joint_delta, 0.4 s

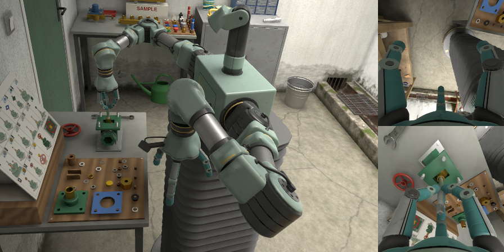R joints 101 72 -104 119 -121 102 94, 395 -374 179, -1 0 -100, -19 98 0, 5, tips 0 -11 146, 9 4 146, -9 6 145. L joints 121 68 -81 136 -104 134 -36, 278 298 366, 0 0 -100, 50 -87 0, 142, tips 0 82 147, 71 -41 147, -71 -41 147. Torso joints 407. Base. Camera 487 890 967, -29 -77 -57, -95 29 9

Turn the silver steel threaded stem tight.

R485502519502492510631512t501521487i472489479m521479480 L500500500501500500500500 B500500500
